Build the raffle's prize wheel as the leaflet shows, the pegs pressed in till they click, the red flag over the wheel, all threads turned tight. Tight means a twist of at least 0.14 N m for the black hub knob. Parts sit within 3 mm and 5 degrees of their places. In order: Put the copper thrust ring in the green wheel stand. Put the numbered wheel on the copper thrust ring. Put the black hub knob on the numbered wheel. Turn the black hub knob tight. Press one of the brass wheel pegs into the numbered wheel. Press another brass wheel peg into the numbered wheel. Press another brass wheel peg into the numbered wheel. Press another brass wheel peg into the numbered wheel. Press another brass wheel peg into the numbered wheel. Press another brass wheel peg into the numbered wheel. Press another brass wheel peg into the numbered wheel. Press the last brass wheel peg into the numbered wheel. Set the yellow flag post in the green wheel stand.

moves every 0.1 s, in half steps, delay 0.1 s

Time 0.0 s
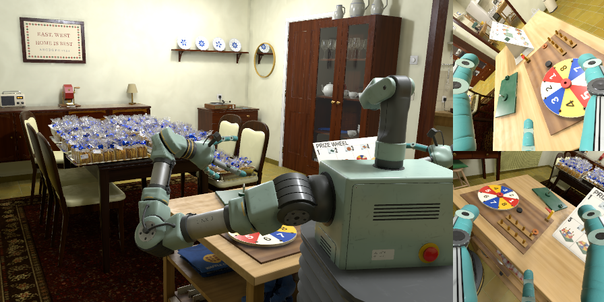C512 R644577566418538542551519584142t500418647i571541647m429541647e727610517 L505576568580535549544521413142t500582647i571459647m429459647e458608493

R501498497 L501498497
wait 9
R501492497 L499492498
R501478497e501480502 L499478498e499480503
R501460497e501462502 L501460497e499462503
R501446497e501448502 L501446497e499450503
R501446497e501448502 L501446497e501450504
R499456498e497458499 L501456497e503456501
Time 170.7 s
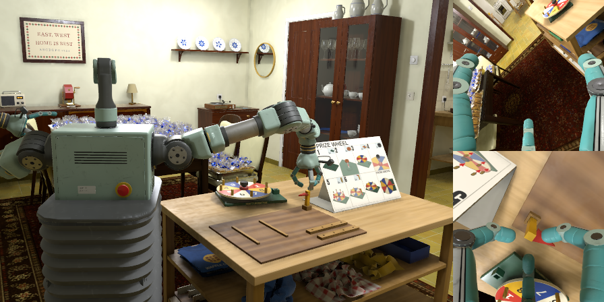C512 R585618641508600506416510447040t500472633i524514633m476514632e546539580 L320569651581535547542521412142t500582647i571459647m429459647e271602578

hold
hold
hold
R496510501
R496522501
R496544499
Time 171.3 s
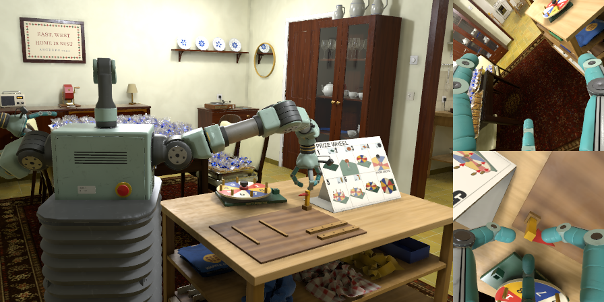C512 R585618641509599505416510447040t500472633i524514633m476514632e546539580 L320569651581535547542521412142t500582647i571459647m429459647e271602578

R496560501502498499500
R496566501
R497560503t500506500i496498500m503498500
R496546501i496497500m504498500
R496530501t500505500i496497500m504498500
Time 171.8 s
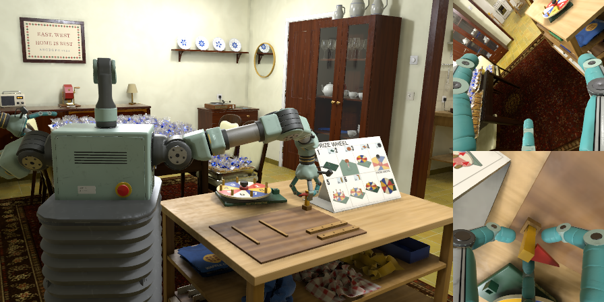C512 R585631641509599506416511447036t500475633i522513633m477513632e548547580 L320569651581535547542521412142t500582647i571459647m429459647e271602578

R498514501t500503500i496497500m504498500
R497506503t500502500i495498500m504498500
Rt500502500i495498500m504498500
R497502503t500503500i495498500m504497500
Rt500504500i496497500m504497500
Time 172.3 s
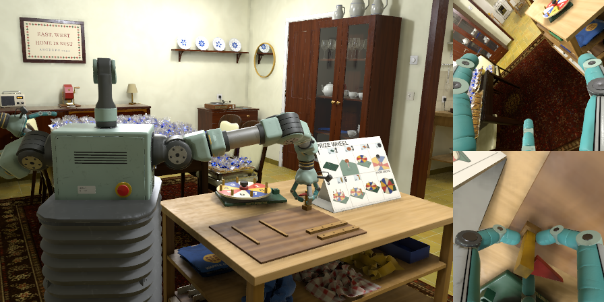C512 R585634641509599506416511447024t500480633i517510633m482511632e549549580 L320569651581535547542521412142t500582647i571459647m429459647e271602578

Rt500504500i496497500m504497500
Rt500504500i495497500m504498500
Rt500504500i499500500m502499500
Rt500500499i498499498m502499499
Rt500501498i495497496m505498497
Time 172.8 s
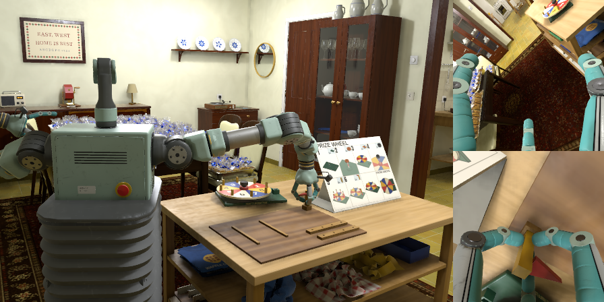C512 R585634641509599506416511447014t500485633i512507634m486508633e549549580 L320569651581535547542521412142t500582647i571459647m429459647e271602578

Rt500503497i493496495m506497496
R496500501i494497496
R496492501t500503498
R497480503
R499464503e500492494
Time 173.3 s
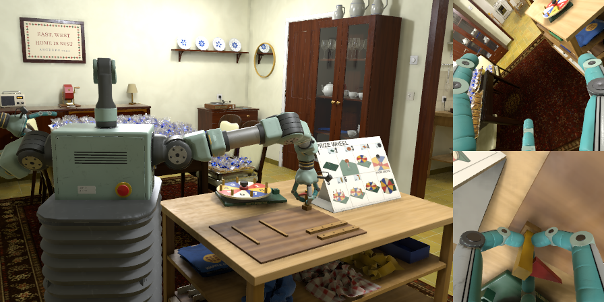C512 R585633641509599506416511447013t500485632i512507633m487507632e549548580 L320569651581535547542521412142t500582647i571459647m429459647e271602578

R499452503
R496456501
R496468501
R496484501
hold
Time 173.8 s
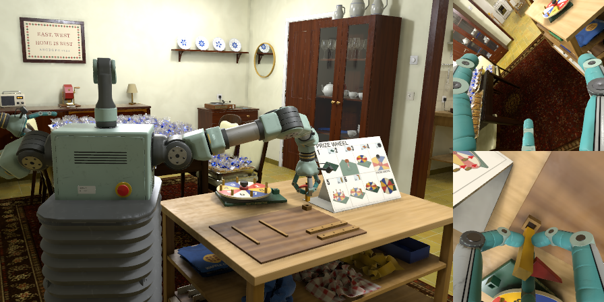C512 R585625641509599506416511447013t500485632i512507632m487507632e548543579 L320569651581535547542521412142t500582647i571459647m429459647e271602578

hold
hold
R496492501
R496478501
R497456503498502501500
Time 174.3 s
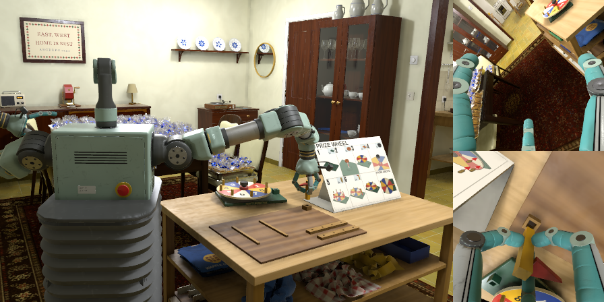C512 R585623641509599506416511447013t500485632i512507632m487507632e547543579 L320569651581535547542521412142t500582647i571459647m429459647e271602578

R492440509498504501500
R475438538500508500500
R456450568501512502500
R441470592501516502500
R435486601499518503500
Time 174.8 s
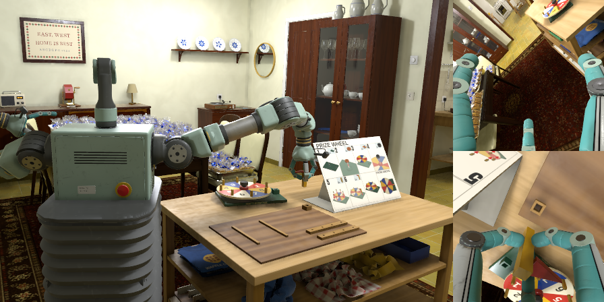C512 R580611648508599506413510452013t500485632i512507632m487507632e545536583 L320569651581535547542521412142t500582647i571459647m429459647e271602578

R432496604501518502500
R431500602501518502500
R431504602501518502500
R433508601501518502500
R439522593503516501500
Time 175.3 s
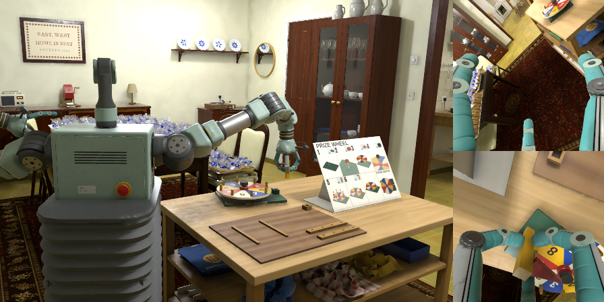C512 R566610672508600504407508465013t500485632i512507632m487507632e536534605 L320569651581535547542521412142t500582647i571459647m429459647e271602578

R447536580503514501500
R466552550503510501500
R483558523
R496550506500502500500
R498536501
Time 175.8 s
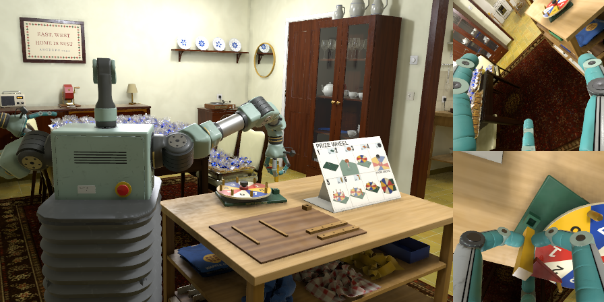C512 R557619685507600504404508473013t500485632i512507632m487507632e528540620 L320569651581535547542521412142t500582647i571459647m429459647e271602578

R496520501
hold
Rt500502499m506497496
hold
hold
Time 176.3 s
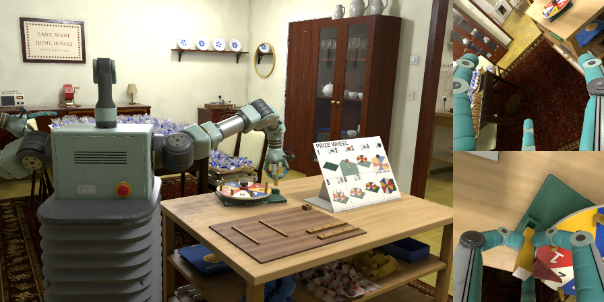C512 R557623685507600504404508473013t500485632i512506632m487507632e528542621 L320569651581535547542521412142t500582647i571459647m429459647e271602577

R497512499t500501500i495498497m505498497
R495522498502500499500i496499498m504499498
R495524498t500501500
R495518498
R497514499
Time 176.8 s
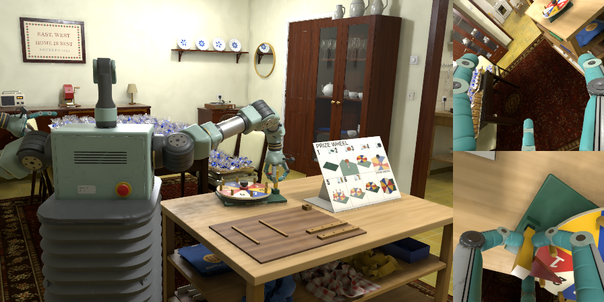C512 R557626684507600504404508473014t500484633i512507633m487507632e529543621 L320569651581535547542521412142t500582647i571459647m429459647e271602578

R498514501
R498514501
R496516501
R496520501
R496522501
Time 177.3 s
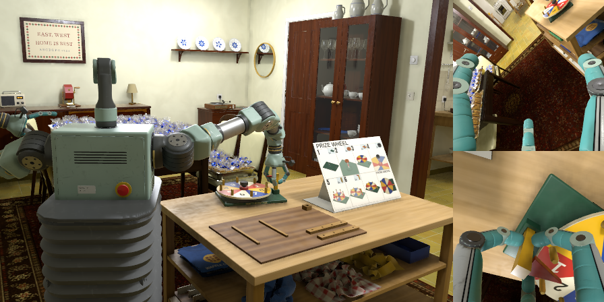C512 R557629684507600505404508473014t500484633i512507633m487507632e529544621 L320569651581535547542521412142t500582647i571459647m429459647e271602578

R498520501
R498516501
R498512501
R496506501
Rm504498497
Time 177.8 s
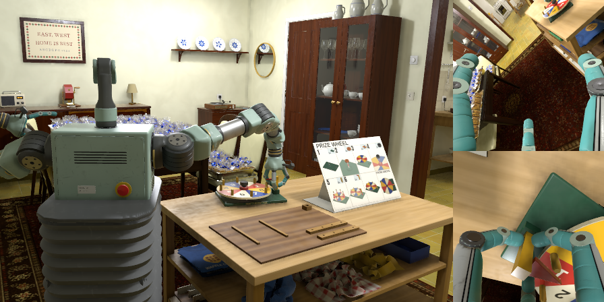C512 R557632684507600505404508473014t500484633i512507632m487507632e529546622 L320569651581535547542521412142t500582647i571459647m429459647e271602578

Rt500502499i495498497m505498497
hold
Ri496498498m504498498
Rt500501499i499499499m502499499
Rt500499500i501500500m499500500
Rt500497500i502501500m498501500
Rt500496500i503502500m497502500
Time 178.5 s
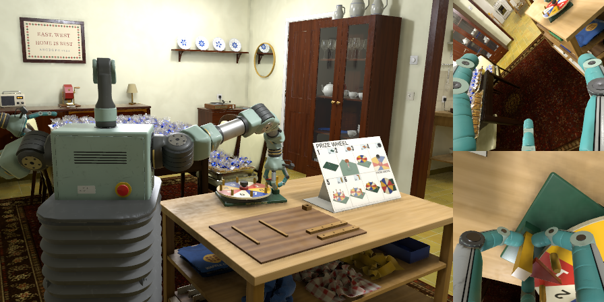C512 R557632684507600505404508473015t500484632i513507632m486507632e529547622 L320569651581535547542521412142t500582647i571459647m429459647e271602578

R498502501t500495500i504503500m496503500
Rt500489501i511507500m490507500
Rm492506501
Rt500494500m494504501
hold
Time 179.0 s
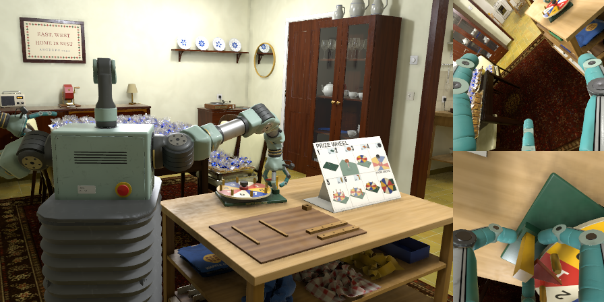C512 R557632684507600505404508473036t500473633i522512632m477513632e529547622 L320569651581535547542521412142t500582647i571459647m429459647e271602578

hold
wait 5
R496500501
R496490501
R496476501t500497500i503502500m497502500
R497454499t500494505i510506510m490506510
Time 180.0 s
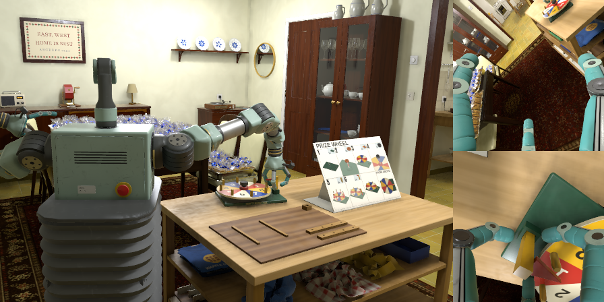C512 R557631684507600505404508473042t500471633i525514632m475514633e529546622 L320569651581535547542521412142t500582647i571459647m429459647e271602578

R497432499501500497500t500488512i509506511m491505511
R498406494509504490500i509505510m491505510e515444452
R499390485517510481500e525428424
R508396461523512475500t500498502e535424393
R515414444528514471500e537430379
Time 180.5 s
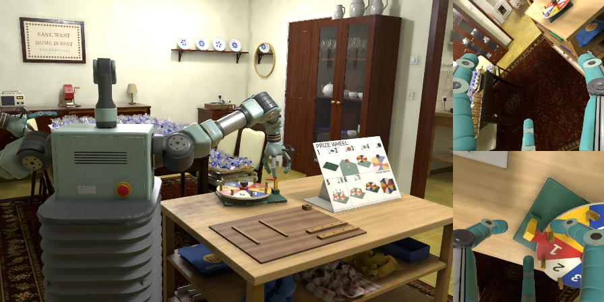C512 R558612683515598511404517477068t500459645i537521645m463522645e530535614 L320569651581535546542521411142t500582647i571459647m429459647e271602578

R523438425530514471500t500499500e528430372
R527454412532516470500t500499500e518436369
R533466398531516468500e513446365
R535476386533518467500e516468357
R535482386533516467500
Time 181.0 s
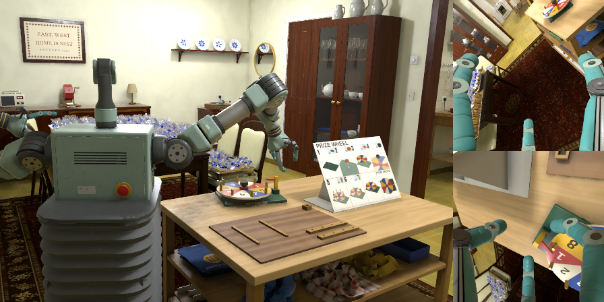C512 R565598664541586531410544495070t500457645i537521645m463522645e534518587 L320569651581535547542521412142t500582647i571459647m429459647e271602578

R532488396532516470500
R527490412527514474500
R521494433523512480500
R513494453516508484500
R507498477
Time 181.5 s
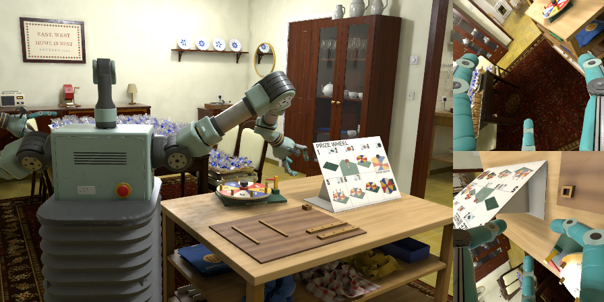C512 R573594642560567543422560516070t500457645i537521645m463522645e536516561 L320569651581535547542521412142t500582647i571459647m429459647e271602578

hold
hold
hold
hold
hold
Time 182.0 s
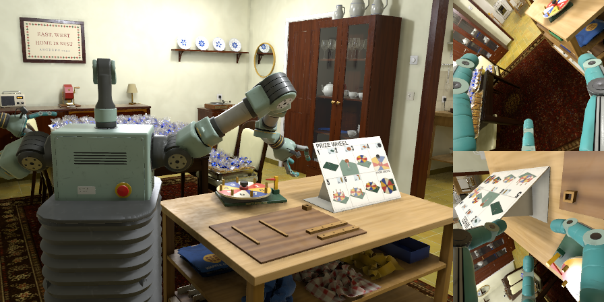C512 R574594640563564544423562519070t500457645i537521645m463522645e536517558 L320569651581535547542521412142t500582647i571459647m429459647e271602578

hold
hold
hold
hold
hold
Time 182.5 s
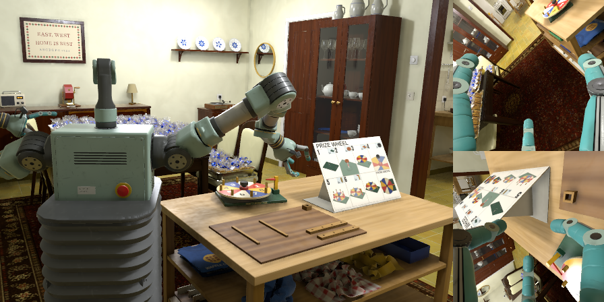C512 R574594640563564544424562518070t500457645i537521645m463522645e536517558 L320569651581535547542521412142t500582647i571459647m429459647e271602578

hold
hold
hold
hold
hold
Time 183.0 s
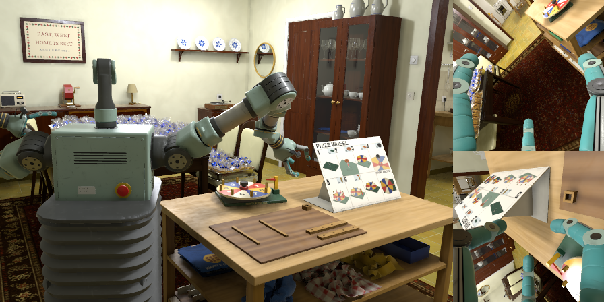C512 R574594640563564544424562518070t500457645i537521645m463522645e536517558 L320569651581535547542521412142t500582647i571459647m429459647e271602578

done
